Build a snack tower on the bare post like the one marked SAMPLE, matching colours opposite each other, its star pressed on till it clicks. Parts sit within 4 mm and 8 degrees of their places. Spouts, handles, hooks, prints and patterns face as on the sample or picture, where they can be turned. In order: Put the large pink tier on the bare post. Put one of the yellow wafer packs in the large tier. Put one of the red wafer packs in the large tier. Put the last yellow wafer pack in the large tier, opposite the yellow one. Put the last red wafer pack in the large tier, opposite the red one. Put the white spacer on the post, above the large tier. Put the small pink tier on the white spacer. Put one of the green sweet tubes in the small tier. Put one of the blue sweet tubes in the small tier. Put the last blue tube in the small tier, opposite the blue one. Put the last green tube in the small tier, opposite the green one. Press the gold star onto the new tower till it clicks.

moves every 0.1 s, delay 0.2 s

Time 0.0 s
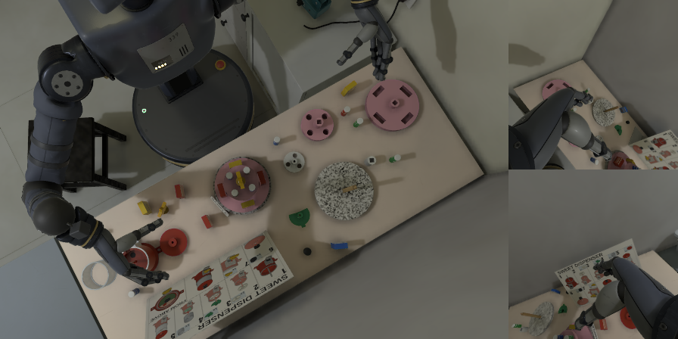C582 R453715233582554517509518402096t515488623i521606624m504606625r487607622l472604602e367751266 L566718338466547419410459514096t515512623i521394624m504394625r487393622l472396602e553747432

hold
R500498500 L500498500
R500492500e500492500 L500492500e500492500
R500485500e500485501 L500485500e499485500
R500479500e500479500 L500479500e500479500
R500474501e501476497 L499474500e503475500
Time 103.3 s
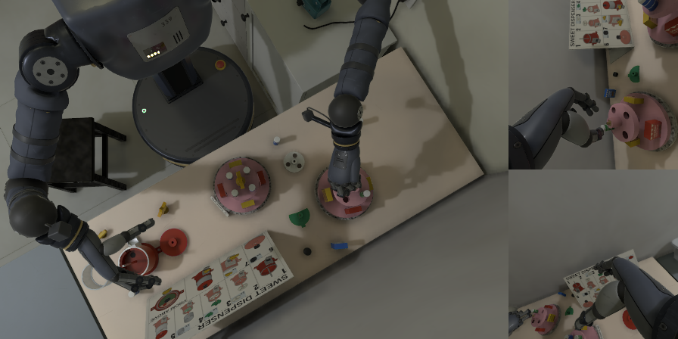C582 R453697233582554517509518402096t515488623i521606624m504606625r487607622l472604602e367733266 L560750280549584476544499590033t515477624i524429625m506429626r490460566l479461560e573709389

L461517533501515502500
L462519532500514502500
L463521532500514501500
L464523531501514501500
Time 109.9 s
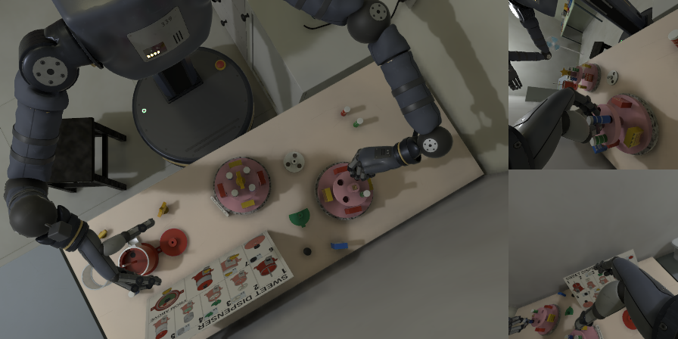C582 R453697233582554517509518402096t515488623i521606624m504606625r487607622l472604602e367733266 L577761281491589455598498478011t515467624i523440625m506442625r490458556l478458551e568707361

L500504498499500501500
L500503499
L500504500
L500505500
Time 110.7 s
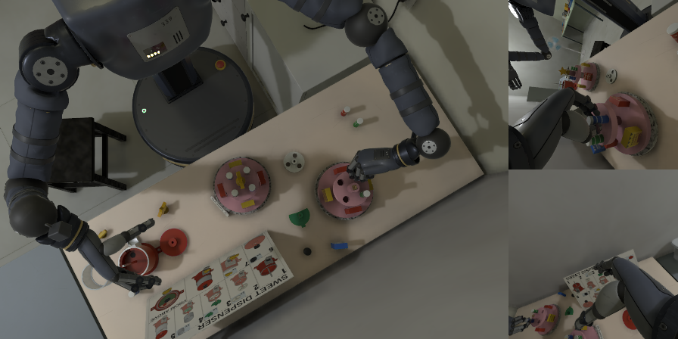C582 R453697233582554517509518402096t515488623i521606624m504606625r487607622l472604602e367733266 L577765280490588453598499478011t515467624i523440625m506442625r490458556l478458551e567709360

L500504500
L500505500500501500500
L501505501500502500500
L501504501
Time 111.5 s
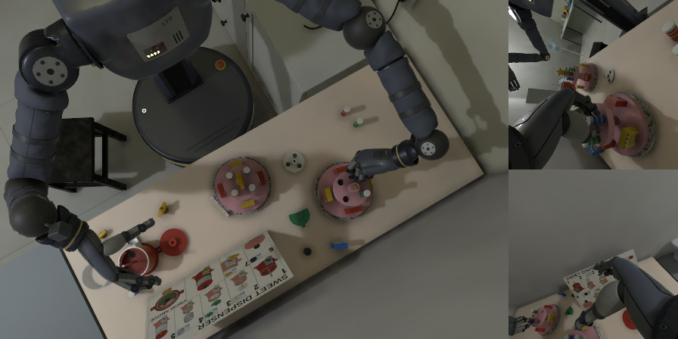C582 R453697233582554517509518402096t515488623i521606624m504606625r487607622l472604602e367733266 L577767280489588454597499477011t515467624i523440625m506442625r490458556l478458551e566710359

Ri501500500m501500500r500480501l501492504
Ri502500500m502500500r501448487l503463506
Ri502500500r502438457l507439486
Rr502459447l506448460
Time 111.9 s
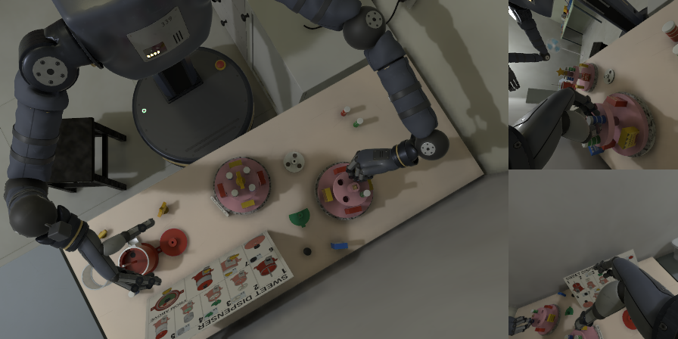C582 R453697233582554517509518402096t515488623i522605624m505606625r488581621l473591608e367733266 L577767280489588454597499476011t515467624i523440625m506442625r490458556l478458551e566710359

Rl504474456
Rr501499488l500497475
Rr501500498l501500492
Rr500500498l501500498 Lt500492497i500503499m500503499
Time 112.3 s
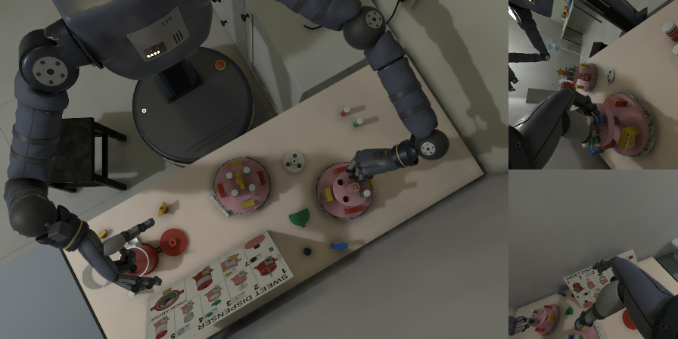C582 R453697233582554517509518402096t515488623i523606624m506606625r490540569l478538565e367733266 L577767280489588454597499477011t515467624i523440625m506442625r490458556l478458551e566710359

Rr500501496l500500496 Lt500497500i500501500m500501500
Rr500500498l500500498 Lt500501500i500499500m500499500
Rr500500499l500500498 Lt500502500i500498500m500498500
Rl500500499 Lt500503500i500497500m500497500
Lt500504500i500496500m500496500
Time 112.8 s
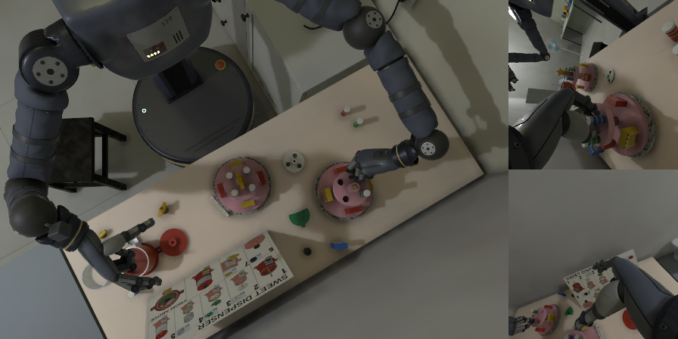C582 R453697233582554517509518402096t515488623i523606624m506606625r490540567l479539561e367733266 L577767280489588454597499477013t514468624i524439625m506441625r490458556l478458551e566710359

Lt500506500i500494500m500492500r500500503l500501504
Li500494500m500493500r500501504l500501503
Lt501503500m500495500r500500505l501502505
Lr500500504l500500503
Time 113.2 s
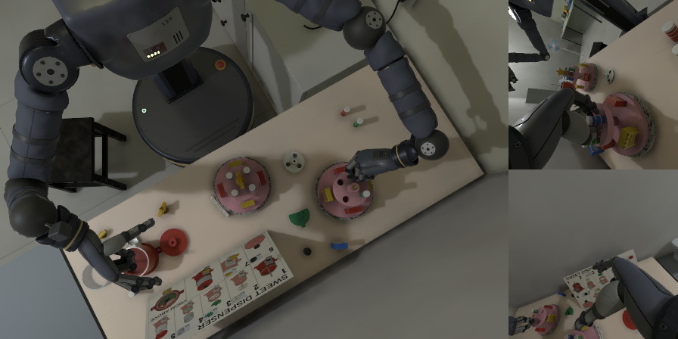C582 R453697233582554517509518402096t515488623i523606624m506606625r490540567l479539560e367733266 L577767280489588454597499477024t514473624i524434625m506434625r490458558l478459553e566710359

R498500499t500504501i500493501m500496500 L500498501r500500504l500499503
R489502490499499501500t500512501i500485501m500488500 L501492508t500501500r500500502l500500502
R479506480499498502500i501486501m500488500 L502485516r500500502
R470513473498498504500t500513500i501489500m500488500 L497482527
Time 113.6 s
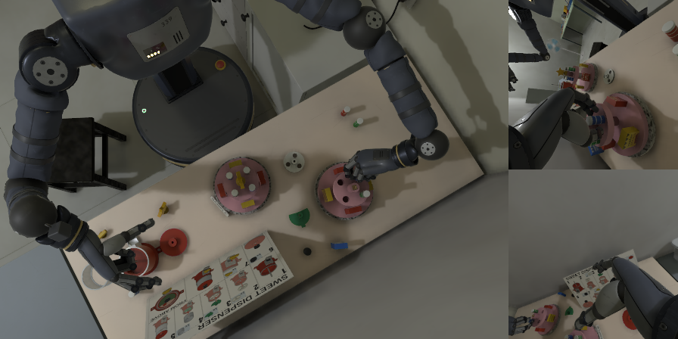C582 R452697233582554517509518402096t515490624i523601625m506604625r490540567l479539560e365733267 L577766281489588454597499476029t515475624i524431625m506431625r490458563l478459557e567710361

R467521470497497505500t500512500i500489500m500488500 L489482535r500501501l500500501e515491550
R468529471496496505500t500513500i500489500m500488500 L482484542r500501501e513490557
R470534473496496506500t500513500i500489500m501488500 L477485545l501500501e509490556
R472538475496496506500t500511500i500490500m501488500 L475487547r500501501e504491556
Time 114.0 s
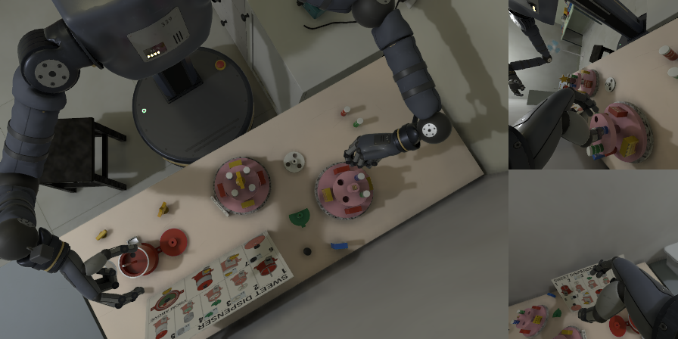C582 R439705221578559519512515402063t515507624i524584626m506587625r490540567l479539560e358735272 L574759293490588453597499477030t515476624i524431625m506431625r490459565l478460558e573706381

R475541477496496506500t500509500i500494500m500493500 L474487546l501501501e500490553
R477544479496497505500t500502500i500496500m500495500 L474489546e496490551
R479545481496497505500t500502500m500497500 L475490543e494488545
R481546483496496506500i500497500r500500499 L479491535
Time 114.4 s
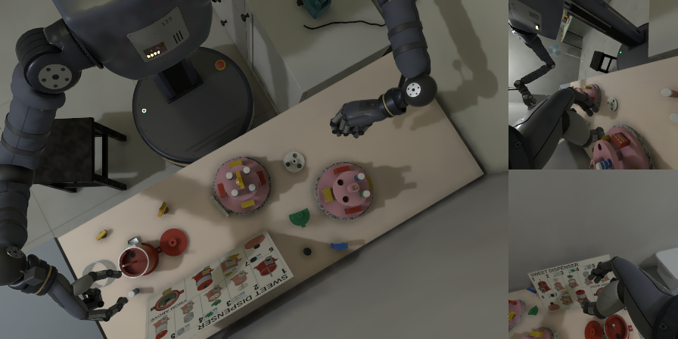C582 R427722210572567520518511402039t515520624i524573626m506574625r490540567l479539560e354739279 L563753313490588453597499477030t515476624i524431625m506431625r490460566l479461559e573702405

R482547483496496506500t500509499i499495499m500495499r500501498l500501498 L485492526
R484549484496496505500t500502500i500499500m500498500r500500499l500500499 L493496514
R486550485495497505500i500502500m500501500r500500501 L498499504
R488550487495497505500m500502500r500500501
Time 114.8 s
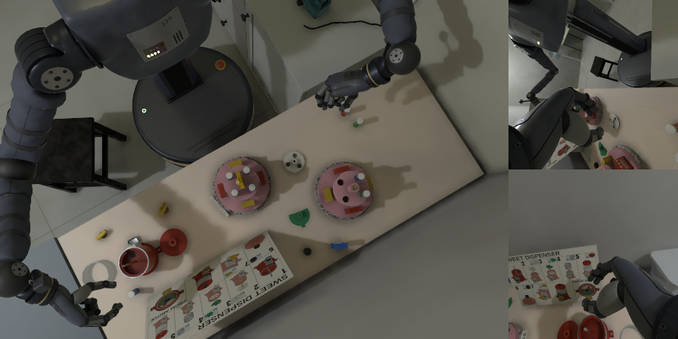C582 R418743202565573520523506403030t515524624i523568625m507570625r490540565l478539559e354743283 L555749327490588453597499477030t515476624i524431625m506431625r490460566l479461560e570698417

R489550489496496505500
R492547491496496505500
R495542493496497504500
R499534497497499503500
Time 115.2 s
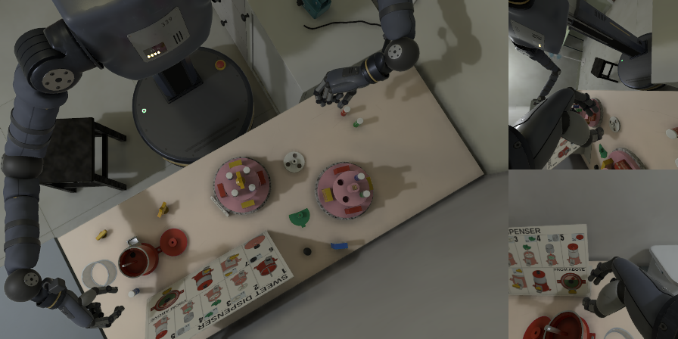C582 R413762197560578519527503404034t515523624i524571625m507571625r490540566l478539559e355747285 L555749328489588454597499477030t515476624i524431625m506431625r490460566l479461560e570698417

R501525499
R501513500
hold
hold
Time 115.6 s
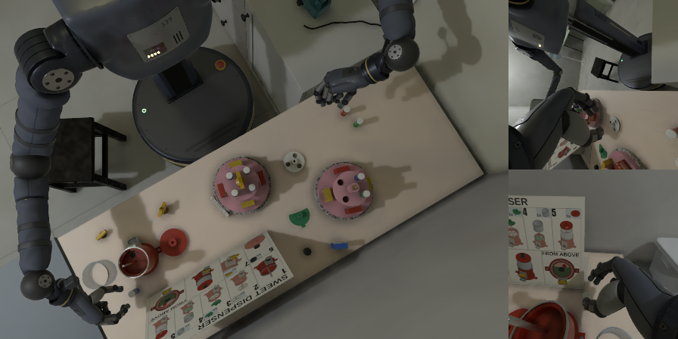C582 R412779196556581517530500405034t515523624i524571625m507571625r490540566l478539559e359750287 L555750328489588454597499477030t515476624i524431625m506431625r490460566l479461560e570698417

hold
hold
R503509501t500501500i500499500
R505518502500499500500t500505499i500497499m500498499r500500499
R506521502t500502500i500498500m500498500r499500500
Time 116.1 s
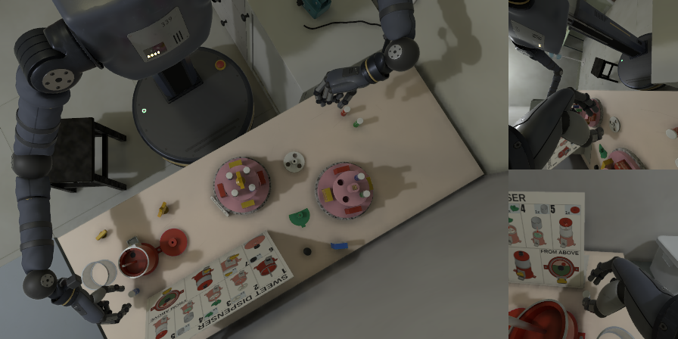C582 R413780196555581517530500405034t515523624i524571625m507571625r490540566l478539559e359751287 L555749328489588454597499477030t515476624i524431625m506431625r490460566l479461560e570698417

R505518501t500504500m500499500r500500499
R504515501t500501501i500498501m500499501r500500501
R503511501t500501500i500499500m500500501
R502506501t500505499i500496499m500497500r500500499
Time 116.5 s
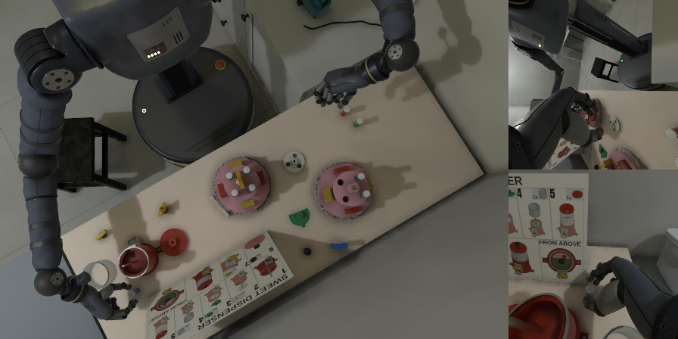C582 R415788196555581518531500405028t515527624i524569626m507570625r490540566l478539559e362753288 L555750328489588454597499477030t515476624i524431625m506431625r490460566l479461560e570698417

Rt500502500i500498500m500499500r500501500
Rt500505499i500497499m500498499r500500499
Rt500501500i500498500m500497500r500500501
Rt500503500i500496500m500495500
hold
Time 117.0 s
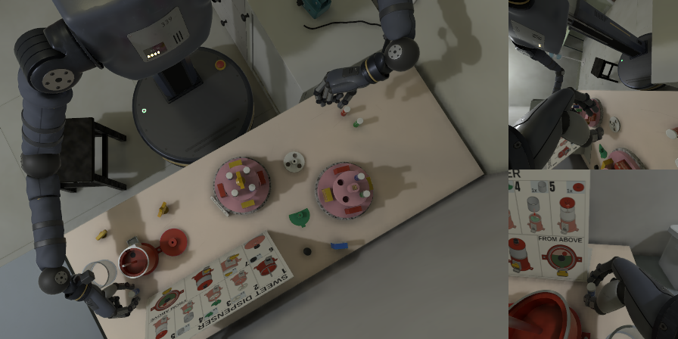C582 R415790197555581518530500405021t515531624i524565625m506567625r490540566l478539559e362754288 L555749328489588454597499477030t515476624i524431625m506431625r490460566l479461560e570698417

Rt500503500i500496500m500495500
Rt500503500i500495500m500495500
Rt499501500m500498500
Rt499499500i500495500m500501500
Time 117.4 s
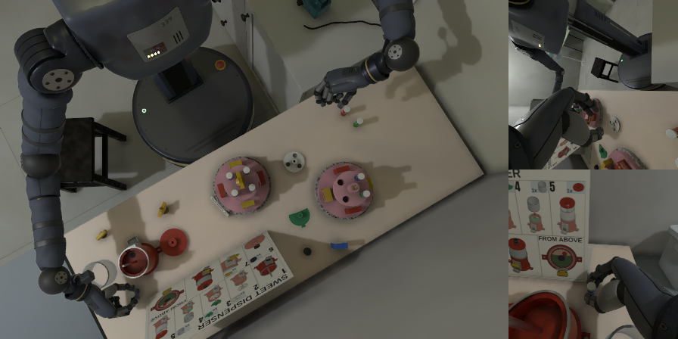C582 R415790197555581518530500405015t515532624i524561625m507563625r490540566l478539559e362754288 L555750328489588454597499477030t515476624i524431625m506431625r490460566l479461560e570698417

Rt500503499i500499499m500498499
Rt501508498i499498499m500495498r500500498l501500499
Rt501510498i499498499r500500497l501501497
R500498500r500500497
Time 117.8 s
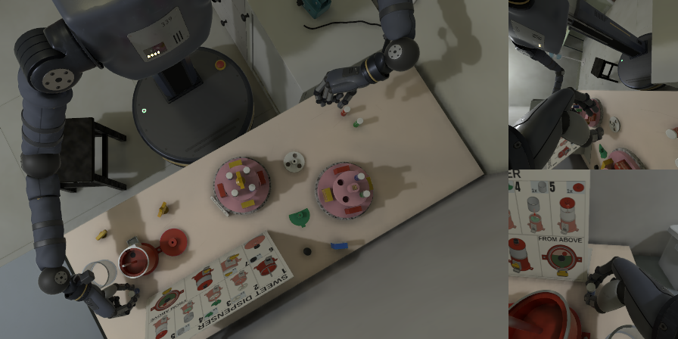C582 R415790197555581518530500405013t515531624i524558626m507562625r490540566l478539559e362754288 L555749328489588454597499477030t515476624i524431625m506431625r490460566l479461560e570698417

R500489500r500500497l501500497
R499479500i499496499r500500497l500500498
R499476500m499495498r500500497l500500498
R500480500r500500497l500500498
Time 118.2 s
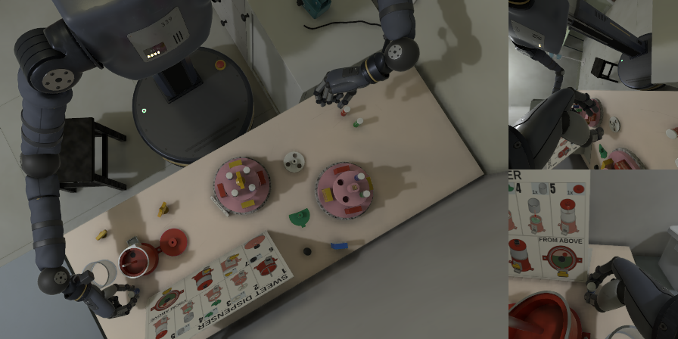C582 R415787197555581518530500405011t515534624i524559625m507561625r490540562l479539556e361753288 L555750328489588454597499477030t515476624i524431625m506431625r490460566l479461560e570698417

R500488500t501508497r500500497l500501498
Rt501509497l500501498
Ri500496498r500501498l500501498
hold
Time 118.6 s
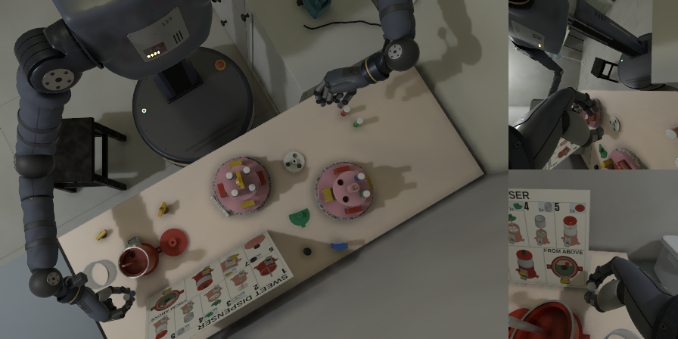C582 R415780197555581517530500405011t516534624i523558626m506561625r490540559l479540553e360751287 L555750328489588454597499477030t515476624i524431625m506431625r490460566l479461560e570698417

R501498500l500501499
R501487501t500509497i499496499r499501499
R502473502m500494498
R504460505500499500500r500501499
